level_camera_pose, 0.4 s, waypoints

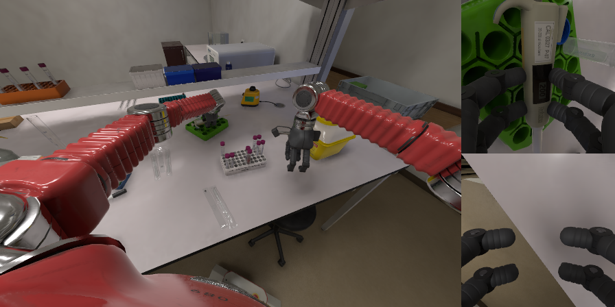R 224 410 367, 3 98 -18, 20 17 97, 36, tips 18 -26 131, 18 26 130, -18 26 131, -18 -26 130. L -135 486 791, -28 77 58, -33 -64 69, 18, tips 19 16 145, 18 -18 146, -18 -17 146, -18 17 146. Camera 1469, 0 69 72, 100 0 0
R556603342503598482520517597036t500500500i500500500m500500500r500500500 L466621448472577558467436569018t500500500i500500500m500500500r500500500

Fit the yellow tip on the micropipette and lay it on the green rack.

Rt500500501 L466627448472577558467436569003t500467481i499546469m499545469r499456469
